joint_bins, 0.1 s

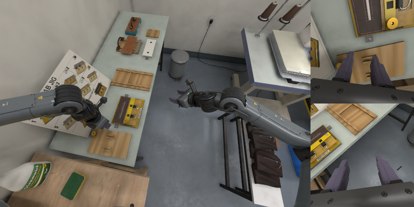R joints 60 52 -72 116 -44 -24 -93, 528 -98 981, 49 51 -70, 72 -70 0, 58. L joints 102 58 -119 126 -70 -6 -55, 368 281 928, 0 0 -100, -50 -86 0, 37. Torso joints 441. Base. Camera 220 2 1551, 41 2 -91, 4 -100 0

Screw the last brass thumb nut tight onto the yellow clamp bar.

128 128 128 128 128 128 128 157 127 138 129 130 126 126 151 101 128 128 128 128
